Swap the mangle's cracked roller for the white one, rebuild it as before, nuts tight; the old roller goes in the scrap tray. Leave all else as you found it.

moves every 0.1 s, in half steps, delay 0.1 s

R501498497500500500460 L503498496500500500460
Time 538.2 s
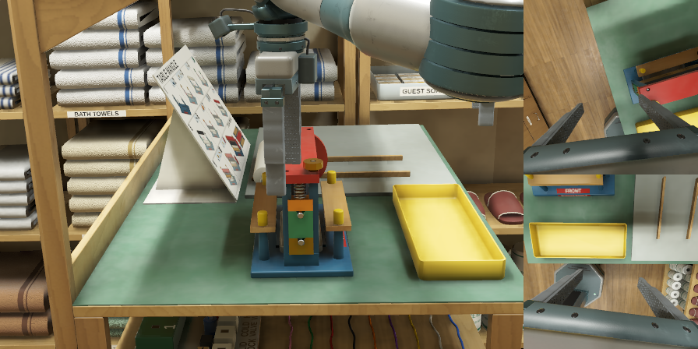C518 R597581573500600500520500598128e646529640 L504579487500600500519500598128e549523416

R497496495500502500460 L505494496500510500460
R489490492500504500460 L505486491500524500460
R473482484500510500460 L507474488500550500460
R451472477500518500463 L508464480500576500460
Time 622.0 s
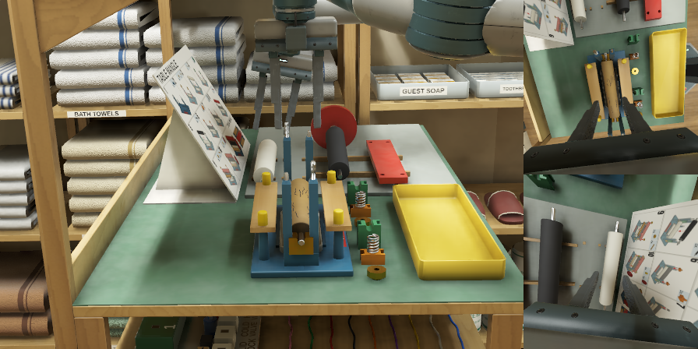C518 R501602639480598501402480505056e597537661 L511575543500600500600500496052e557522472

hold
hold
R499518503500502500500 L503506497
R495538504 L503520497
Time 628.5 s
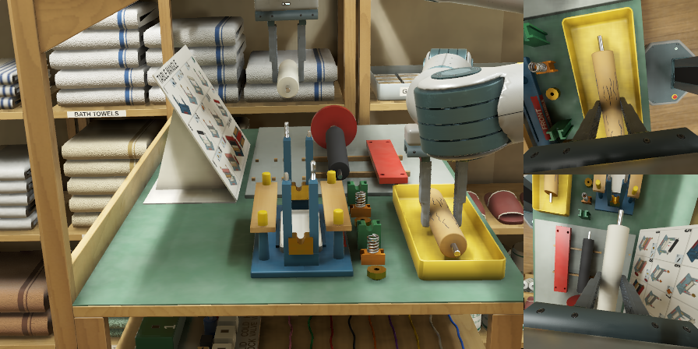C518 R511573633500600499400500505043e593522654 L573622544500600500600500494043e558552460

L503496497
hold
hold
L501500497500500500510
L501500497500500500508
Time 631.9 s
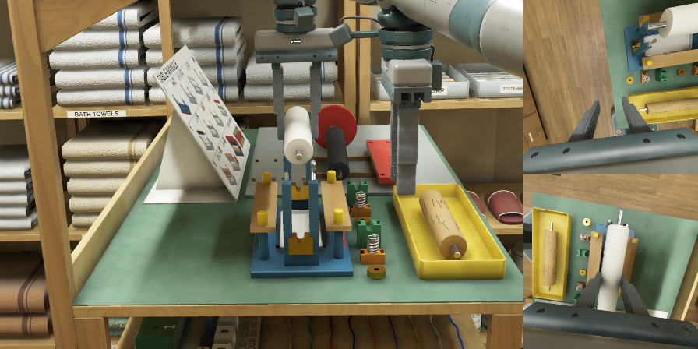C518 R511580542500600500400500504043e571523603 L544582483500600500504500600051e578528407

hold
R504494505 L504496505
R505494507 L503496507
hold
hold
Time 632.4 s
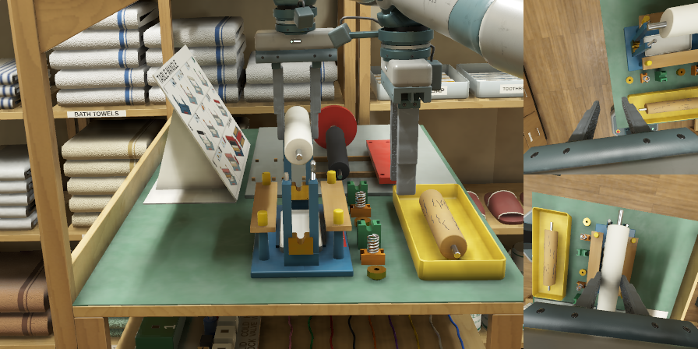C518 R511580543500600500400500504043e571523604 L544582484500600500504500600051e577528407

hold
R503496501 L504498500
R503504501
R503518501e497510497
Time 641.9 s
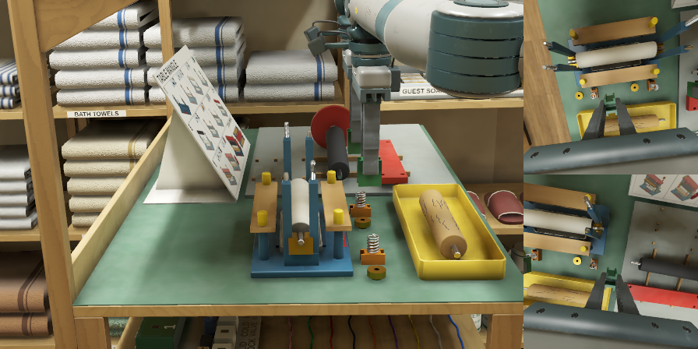C518 R542588587500600500504500600022e592528655 L540587534500600500503500600022e559527451

R493388492 L489390487e506440504
R473406484 L469414473
R450430476 L445438456
R423458465 L421466437
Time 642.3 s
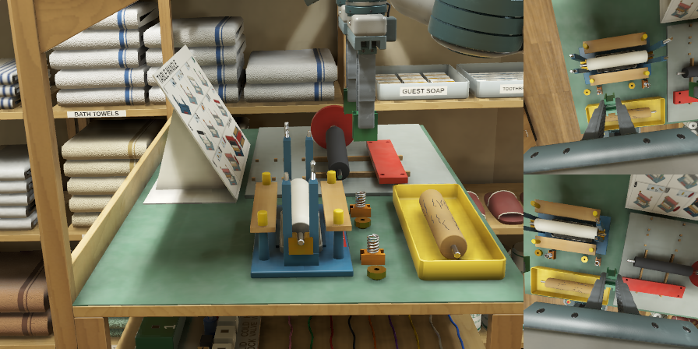C518 R538571585501600500504500600022e590518650 L535570530500600500503500600022e560518450

R404478455 L406484426
R394490450 L398494421501500502500
R394500450501502504500 L401500422
R420516462 L421512436
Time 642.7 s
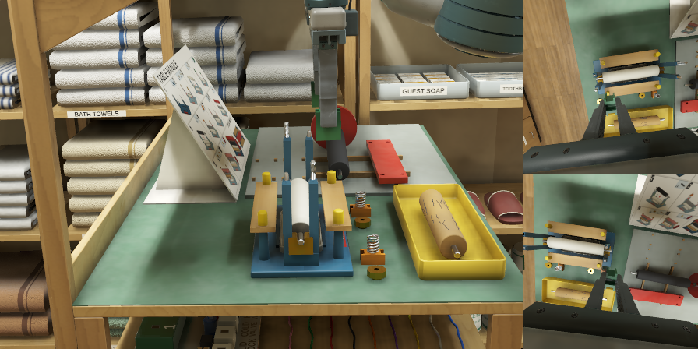C518 R519568577502600500504500600022e580517633 L517569517501600500503499600022e561519446

R449534476 L447528456
R478548491 L475544479
R494554500e494528496 L492552495e499524496
R501548502 L500552500e497524499
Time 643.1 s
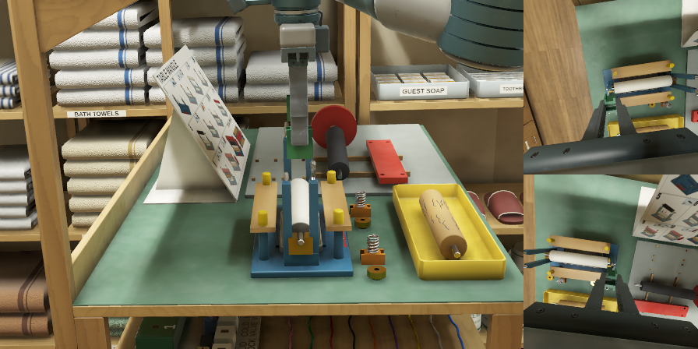C518 R513576574500600500505500600022e577521628 L510576511500600500503500600022e561522444

R503540501 L502542499
R504528499 L504530499
R504518499 L504520499
hold
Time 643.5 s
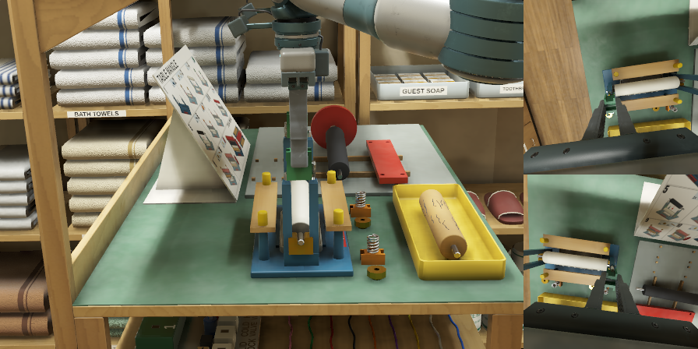C518 R513582573500600500505500600022e577523629 L510582511500600500503500600022e561525443

R503502501
hold
hold
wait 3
L503498501
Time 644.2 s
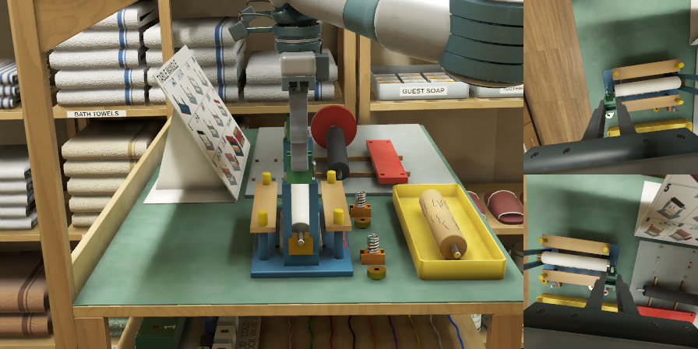C518 R512582574500600500505500600022e577524629 L510583511500600500503500600022e561526443

R504498500
L503498503
hold
L503496501
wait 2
R503506501 L502506499
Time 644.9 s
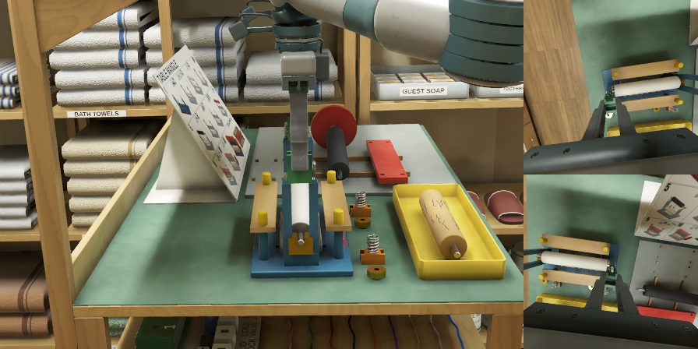C518 R513583574500600500505500600022e577524629 L510583511500600500503500600022e560526443

R503518501 L502518499
R503538501 L502540499
R502554499 L502556499
R502568499 L502568499
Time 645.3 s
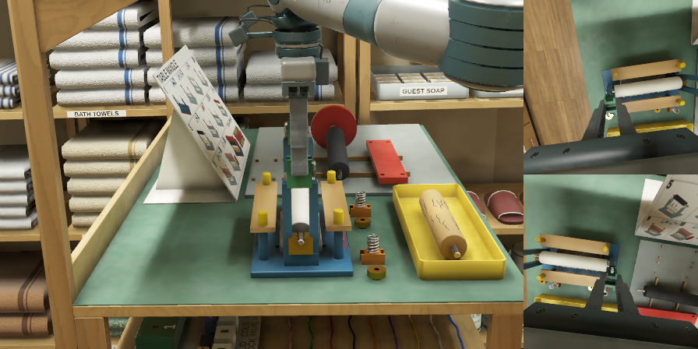C518 R513587574500600500505500600022e577527629 L510587511500600500503500600022e560529443

R502572499 L503572501
R502568499 L503570501
R502560499e499530498 L503562501
R503544501 L502544499
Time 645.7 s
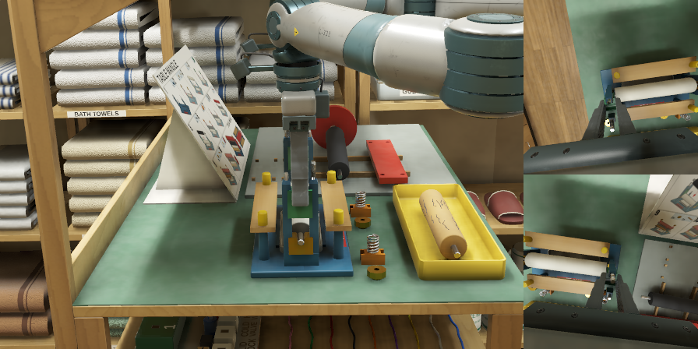C518 R513600574500600500505500600022e577534630 L510600511500600500503500600022e560536442

R504526500 L502526499
R502510499
R502502499
hold
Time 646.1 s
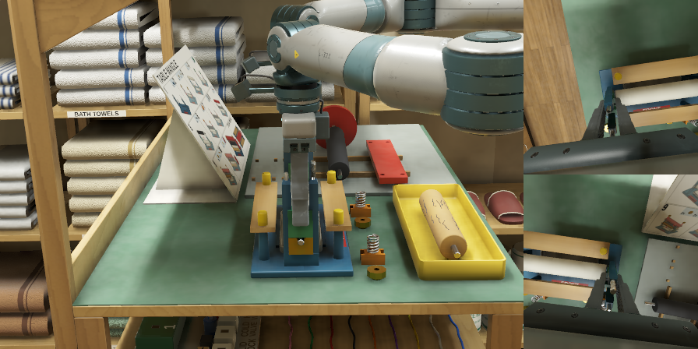C518 R513604574500600500505500600022e577536630 L510605511500600500503500600022e560539442

L503498501
hold
R503500501500500500510 L503498501500500500510
hold
hold
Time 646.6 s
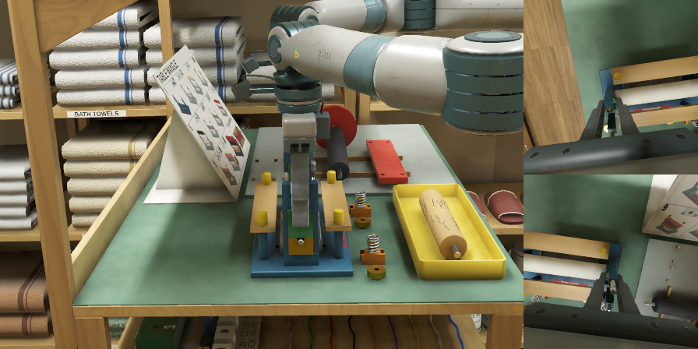C518 R513605574500600500505500600032e577536630 L510605511500600500503500600032e560539442

hold
R502494499
R502484499 L504490499
R502470499 L502482499
R502442499 L502466499e498478505
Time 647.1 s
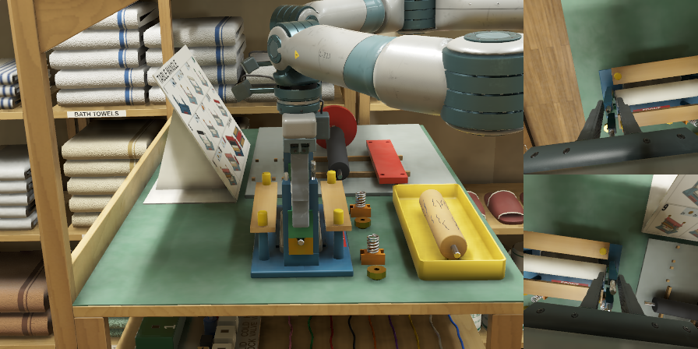C518 R513604574500600500505500600032e577535630 L510604511500600500503500600032e560538442

R504418499 L502452499
R504396500 L503436501
R503388501 L503424501
R503388503500498500500e502438489 L503418501
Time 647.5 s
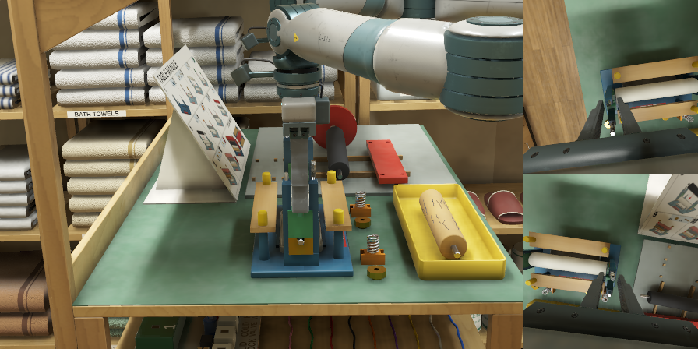C518 R513589574500600500505500600032e577527630 L510596511500600500503500600032e560532442

R506396511500492500530 L502416499
R514420533502478499500 L504416499
R523448557502462499500 L504416499
R532478586504446499500 L511426494
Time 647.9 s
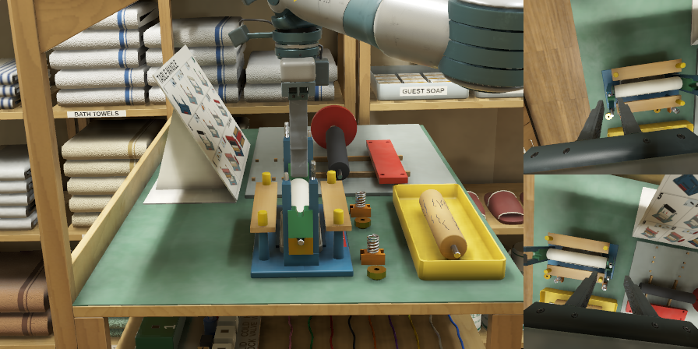C518 R514572577500600500497500600062e579518632 L510581511500600500503500600032e561524443

R539498605504434499500 L519440489
R542512614506426498500e547512585 L537466473
R543518616506424498500 L551486460
R542522614505426496500 L565508446e523504430
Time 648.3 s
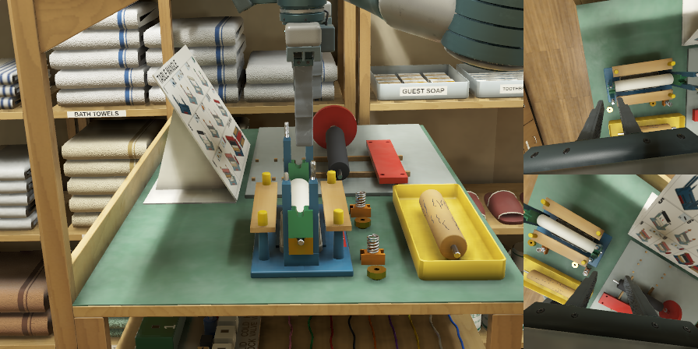C518 R520572596500600503457497590062e588520648 L514572509500600500503500600032e563521438

R544528612505426496500 L574520441
R541536611505428496500 L577526437
R540544609505428496500 L580528438
R540550607504430494500 L577528437
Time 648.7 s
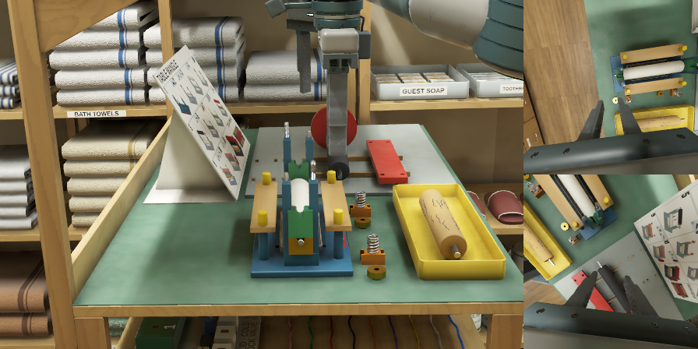C518 R527578616500600505422496562062e598524662 L527575498499600500503500600032e568523423

R541552604504432494500e556528558 L576528440
R538550603504434494500e559522555 L569526445
R536546596505438496500 L561522452
R527536573503452497500 L544516464
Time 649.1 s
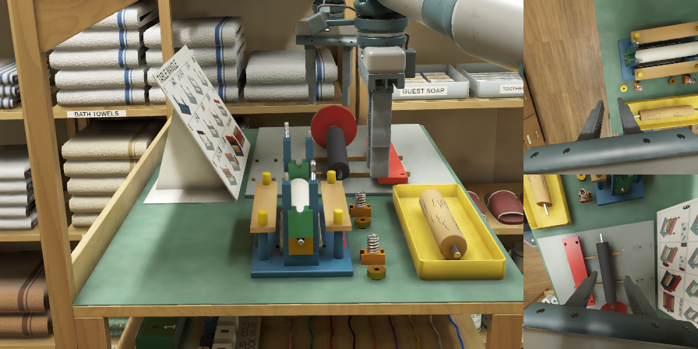C518 R534587634500600508403498525062e609529672 L539580488499600500503500600032e575526410

R521524550503466497500 L530508476
R511512524 L515504488
hold
hold
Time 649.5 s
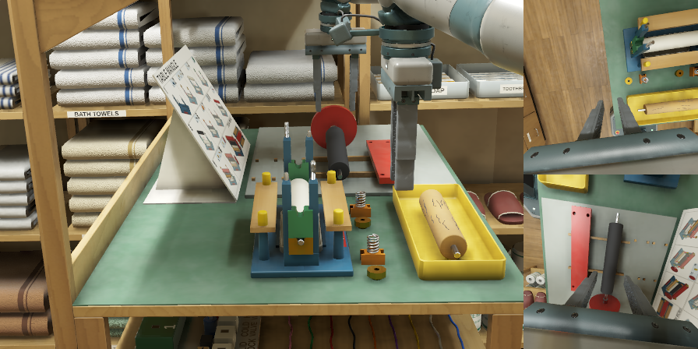C518 R537592643501600509400500505062e613531675 L544582484499600500503500600032e578527407

R502496499500500500500
hold
hold
R502508499
R503522501
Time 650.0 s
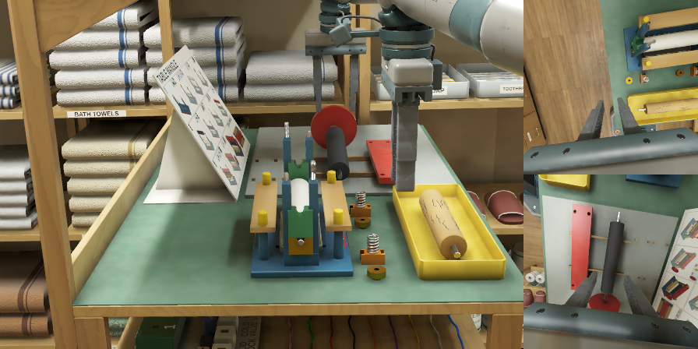C518 R537592643501600509400500505062e613531675 L544582484500600500503500600032e577527407

R503546503
R504564505
R505580507
R505582507501502502500
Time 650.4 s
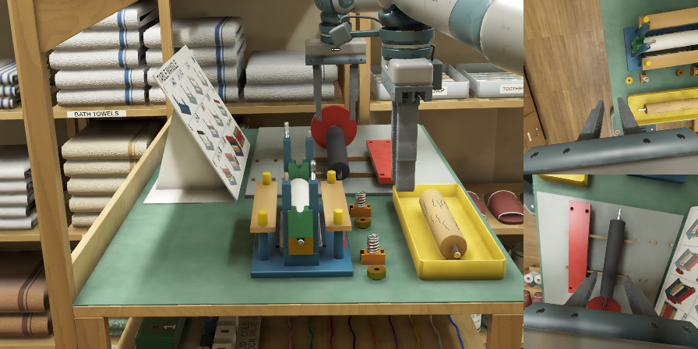C518 R537600644501600509400500505062e613536676 L544582484500600500503500600032e577527407

R505576507e503530501
R504566505e499524498
R501544504
R503528501
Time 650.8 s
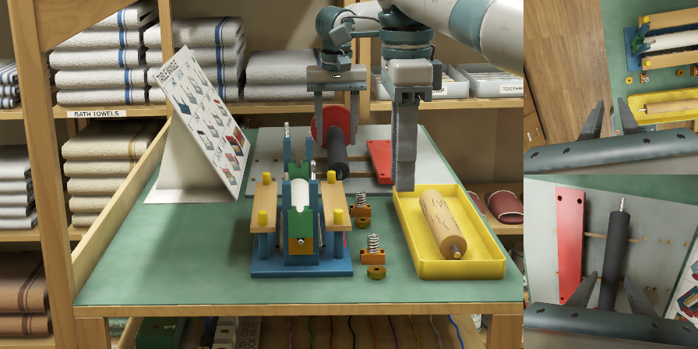C518 R538614645500600509400500506062e614540676 L544582484500600500503500600032e577527407

R502512499
hold
hold
R502498499500500500460
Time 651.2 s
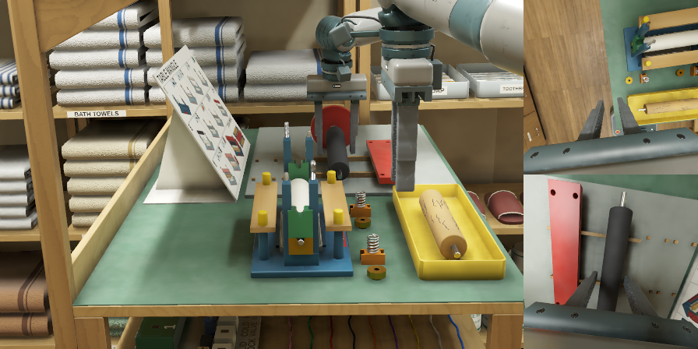C518 R538617645500600509400500506062e614541676 L544582484500600500503500600032e577527407

R502498499500500500460
R502498499500500500460
R502498499500500500490
R502498499500500500490
R502498499500500500490
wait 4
R502480499
R502460499
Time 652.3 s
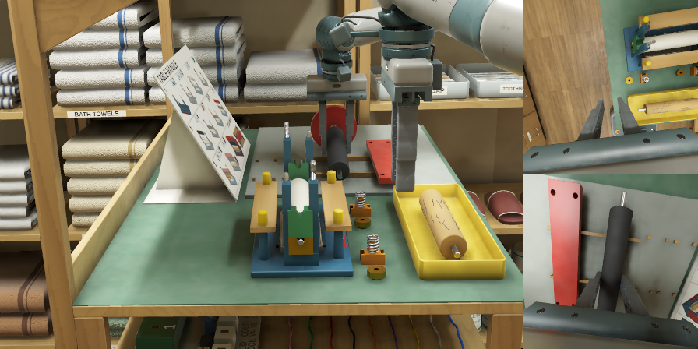C518 R538617645500600509400500506043e614541676 L544582484500600500503500600032e577527407

R502422499
R501392497
R501372497
R500370494e493446494
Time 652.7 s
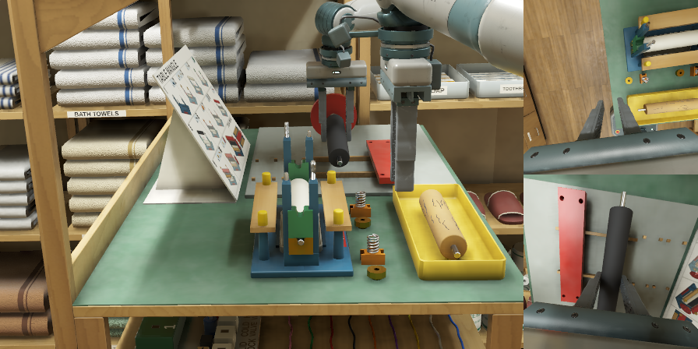C518 R538604646500600509400500506043e614535677 L544582484500600500503500600032e578527407

R499380485e484448487
R495390476e478452480
R493404464498500501500e472462476
R489416453e468462471
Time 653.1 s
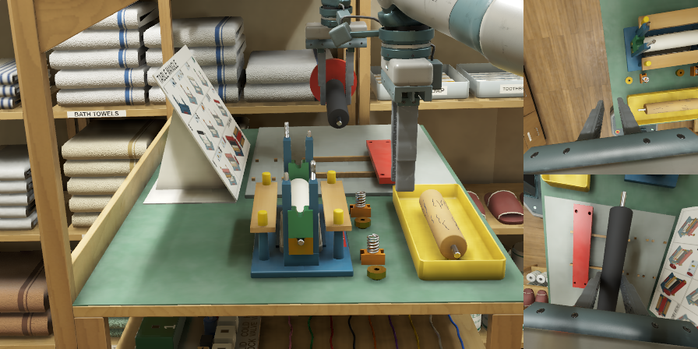C518 R537584643500600509400500506043e612526675 L544582484500600500503500600032e578527407

R486430439
R484442427
R479456414497500499500
R476468400
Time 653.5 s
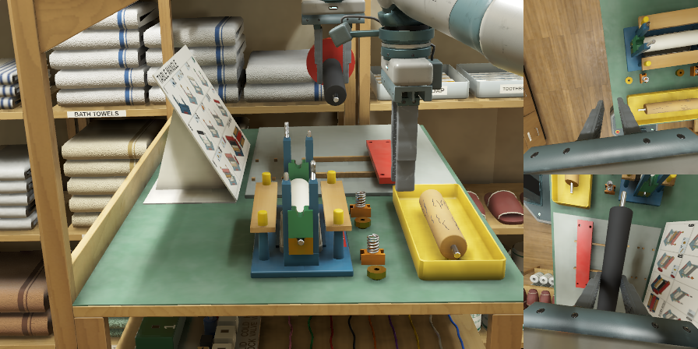C518 R534573632500600508400500506043e605521668 L544582484500600500503500600032e577527407

R473480388496498500500
R471488381e438492431
R471494376496498501500e439492427
R470494374e438492419
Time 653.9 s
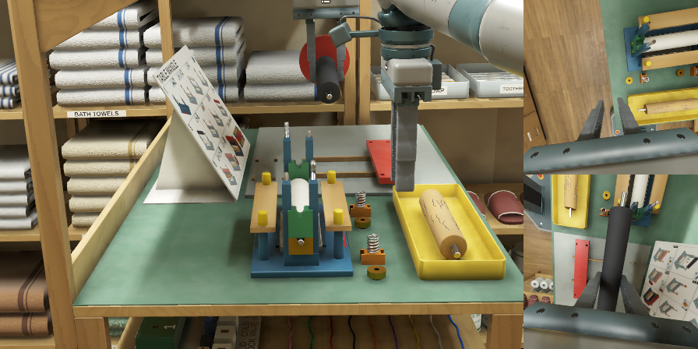C518 R529570613501600506400500506043e594520657 L544582484500600500503500600032e577527407

R470494374496500501500e441492415
R469494375496500501500e441496409
R469494375496498501500e447498409
R469496375496498501500e449500404
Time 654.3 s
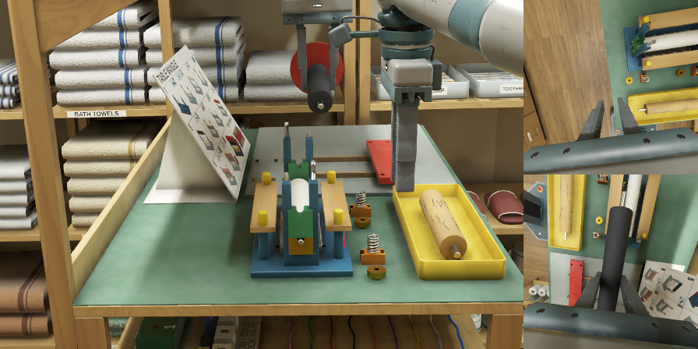C518 R523570591500600504400500506043e584518641 L544582484500600500503500600032e578527407

R471496376496498501500e452498398
R471494376496500501500e453500391
R471494376496500501500e458500388
R471496381496500501500e465502387
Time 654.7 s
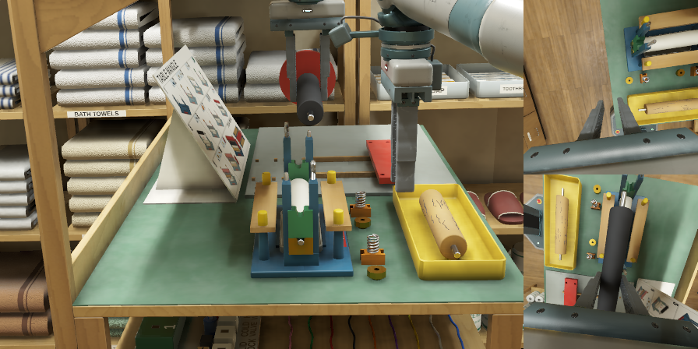C518 R517571568501600502400500505043e576518623 L544582484500600500503500600032e578527407

R475506398496498501500e475504405
R482518423e480510424
R490532457e488522457
R498540484e494530485
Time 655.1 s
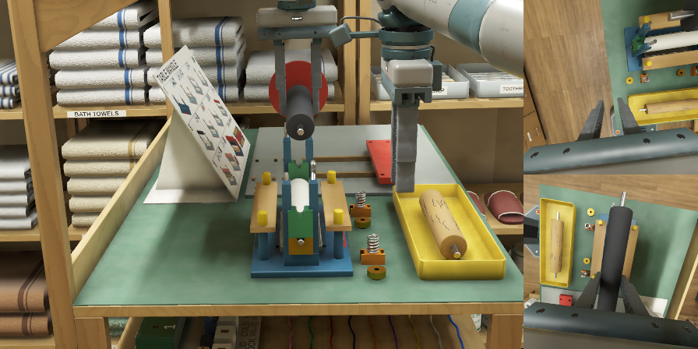C518 R512573551501600501400501504043e572520609 L544582483500600500503500600032e578527407

R502536499e497526499
R503524503498500501500e498518501
R503508503e500506500
R503500501
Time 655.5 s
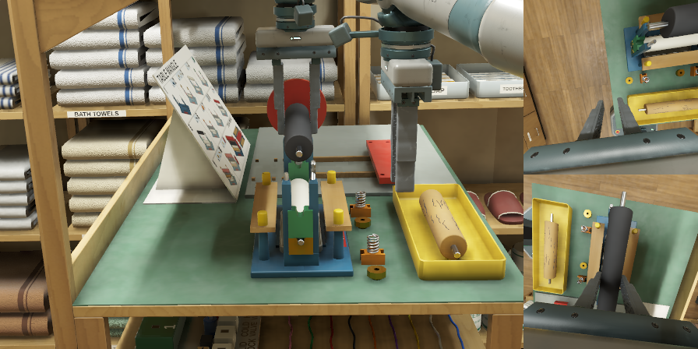C518 R512580550500600500400500504043e572523610 L544582484500600500503500600032e578527407

hold
hold
hold
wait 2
R505492502
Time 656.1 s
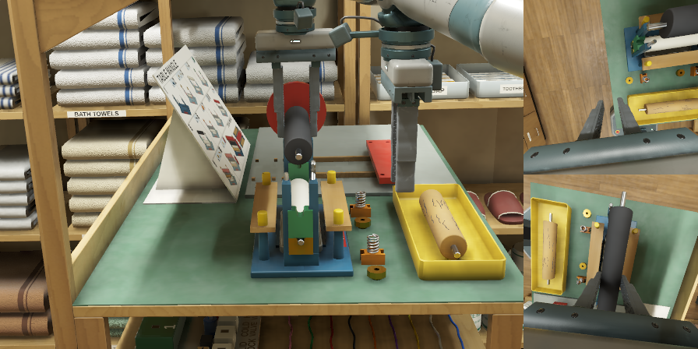C518 R512581550500600500400500504043e572523610 L544582484500600500503500600032e578527407

hold
R503492503
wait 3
R505502502
R505514502
R505534502
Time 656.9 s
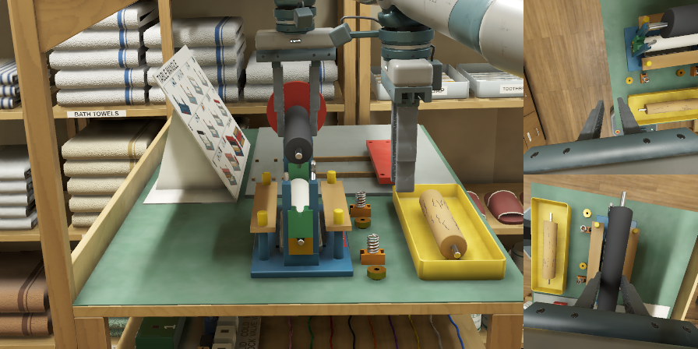C518 R512581550500600500400500504043e572524610 L544582484500600500503500600032e578527407

R503550503
R503562503
R503566503
R505560502
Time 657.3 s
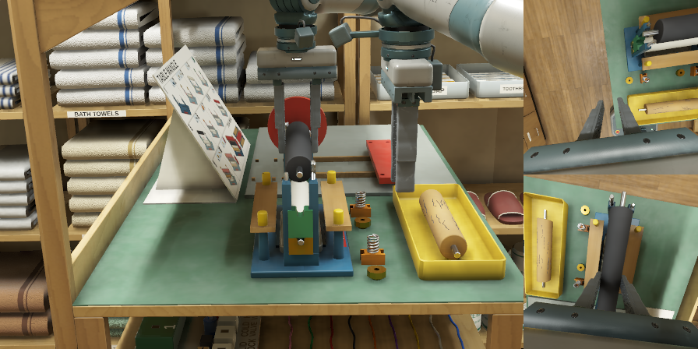C518 R512591550500600500400500504043e571530611 L544582484500600500503500600032e578527407

R504550500
R504538500e499522496
R503532501e501518497
R503522501e501514497
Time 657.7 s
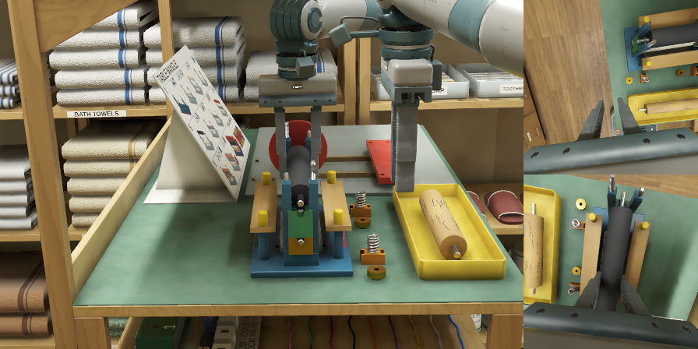C518 R512601550500600500400500504043e571535612 L544582484500600500503500600032e578527407

R503512501e500514496
R503502501e500506496
Re500506494
hold
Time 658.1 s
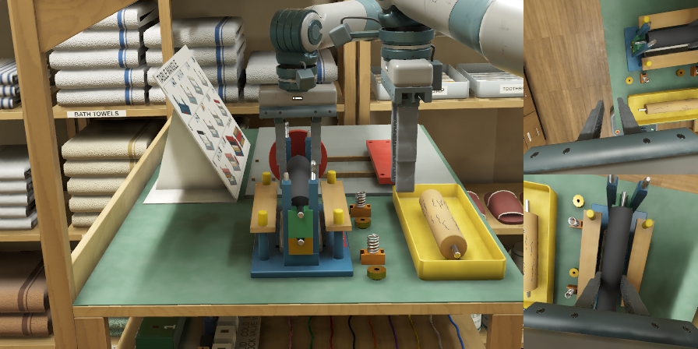C518 R512604550500600500400500504043e571537612 L544582484500600500503500600032e578527407

hold
hold
R503500501498500501513
hold
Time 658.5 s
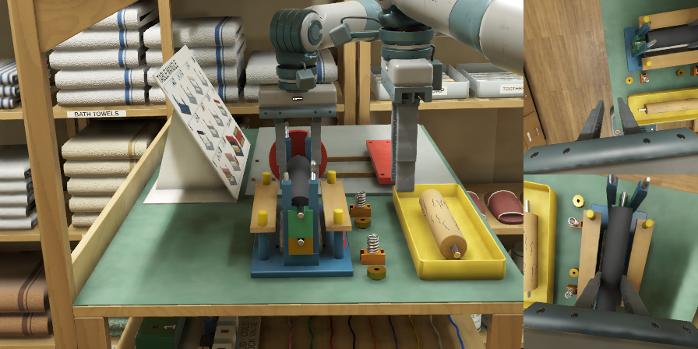C518 R512604550500600500400500504043e571537611 L544582484500600500503500600032e578527407

hold
hold
R503496501 L503498503500500500503
R503484501 L505500513500500504500
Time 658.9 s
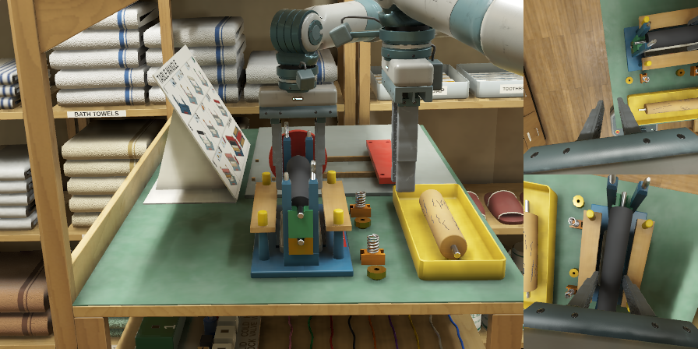C518 R512604550500600500400500504056e571537612 L544582484500600500503500600032e578527407

R503466503 L506500528500500511500
R503436503e497464493 L510504556501500519500
R503410503e499448492 L515508580502500527500
R503390501e499434485 L518510600502502533500
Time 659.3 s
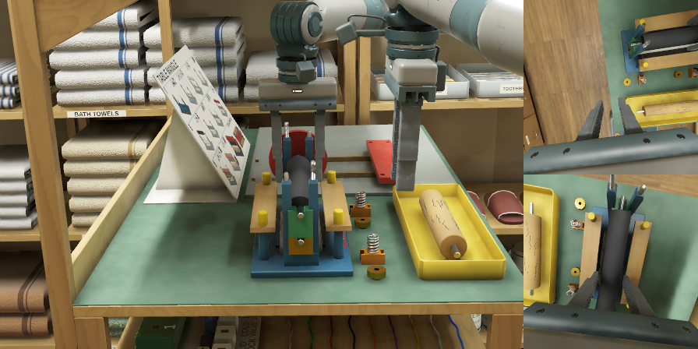C518 R512597550500600500400500504056e571531612 L545583490492600500503500600035e575527411

R505384502500502500500 L521512608501502538500
R510388505501508502500 L520518606501502538500
R519402510500520504478 L518528596502500535500
R540434521498542511500 L514544578502500527500e464524575
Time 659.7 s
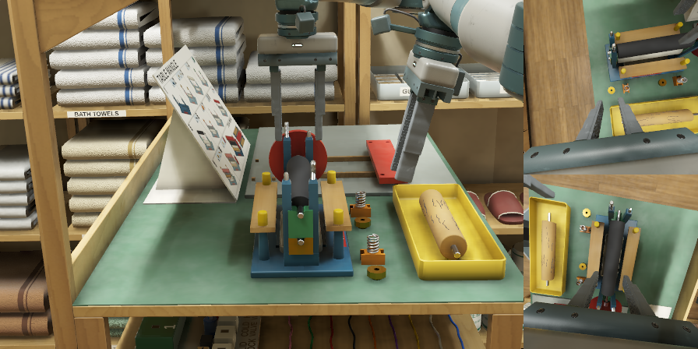C518 R513578550499600500400499507053e572520612 L548586508470595501504501600035e567528425

R561466533496566518500 L512558562501500521500
R578498544493584522500 L508568540501500515500
R585514545490592525500e540502607 L506574523
R587528545486594525500e542510602 L503564509
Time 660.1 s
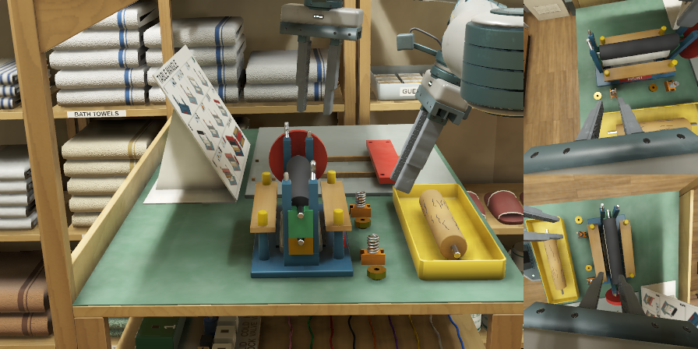C518 R523572556487599500412488546034e578518629 L549597518459591501503501600035e563535434

R589534544481594524500e540520592 L503548503
R590542546477594524500e541532587 L504530500
R590550546473592525500
R584562543472586523500 L502504499
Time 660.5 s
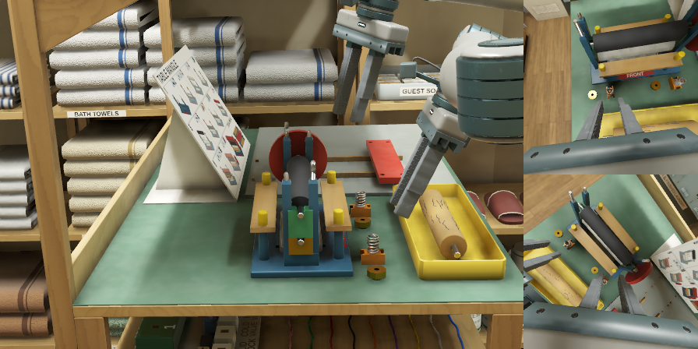C518 R538578564471596501454485588034e586522645 L550605519458591501504500600035e563540435

R573574537473574521500
R557586528476558515500
R539598518483540511500
R523596511489524506500
